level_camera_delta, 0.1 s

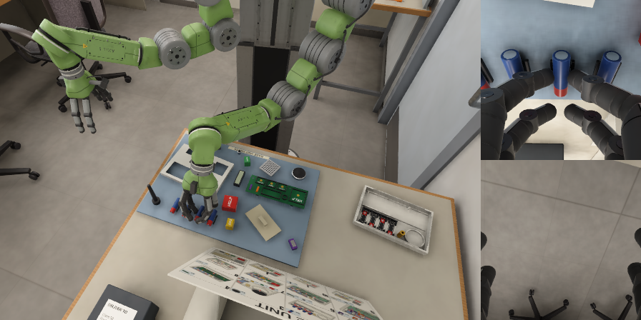R -470 633 671, 0 100 0, -8 0 -100, 126, tips 18 -74 147, 18 74 147, -18 74 147, -18 -74 147. L -129 747 365, -15 90 -41, 94 0 -35, 11, tips 18 13 147, 18 -14 147, -18 -11 147, -18 11 147. Base. Camera 1579, 0 80 60, 100 0 0

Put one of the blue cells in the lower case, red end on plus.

Rm500500500 L500501500500500500501t500501499i500500499m500505500r500495500 B500500500
